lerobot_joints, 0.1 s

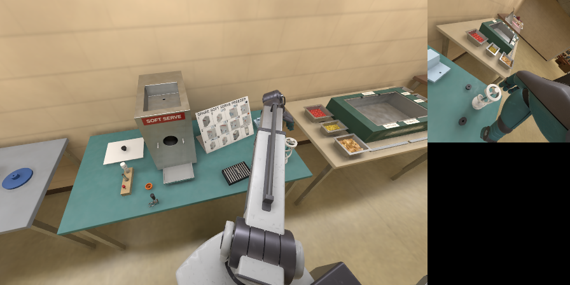R joints 41 93 117 -32 -79 68, 487 -494 315, 2 3 -100, -28 -96 -4, 93, tips 15 -7 122, 21 101 120, 4 102 123, -12 103 120, -28 100 100. Torso joints 704. Base. Head -26 48. Camera 24 135 962, 60 -29 -75, -43 -90 0
{"j1.pos": 40.8, "j2.pos": 93.4, "j3.pos": 117.2, "j4.pos": -31.9, "j5.pos": -78.8, "j6.pos": 67.9, "grip.pos": 100, "thumb_x.pos": 14.7, "thumb_y.pos": -6.9, "thumb_z.pos": 121.9, "index_x.pos": 21.3, "index_y.pos": 100.8, "index_z.pos": 119.9, "middle_x.pos": 4.0, "middle_y.pos": 101.8, "middle_z.pos": 122.9, "ring_x.pos": -12.5, "ring_y.pos": 102.9, "ring_z.pos": 119.6, "little_x.pos": -28.4, "little_y.pos": 99.5, "little_z.pos": 99.6, "t1.pos": 703.7, "forward.pos": 0.0, "left.pos": 0.0, "turn_left.pos": 0.0, "pan.pos": -25.8, "tilt.pos": 48.4}

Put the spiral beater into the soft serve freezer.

{"j1.pos": 44.5, "j2.pos": 91.1, "j3.pos": 139.7, "j4.pos": -33.6, "j5.pos": -77.8, "j6.pos": 71.2, "grip.pos": 100, "thumb_x.pos": 14.9, "thumb_y.pos": -7.5, "thumb_z.pos": 122.1, "index_x.pos": 21.3, "index_y.pos": 101.1, "index_z.pos": 120.2, "middle_x.pos": 4.0, "middle_y.pos": 100.9, "middle_z.pos": 122.9, "ring_x.pos": -12.5, "ring_y.pos": 102.9, "ring_z.pos": 119.6, "little_x.pos": -28.4, "little_y.pos": 99.9, "little_z.pos": 99.9, "t1.pos": 703.8, "forward.pos": 0.0, "left.pos": 0.0, "turn_left.pos": 0.0, "pan.pos": -25.8, "tilt.pos": 48.4}
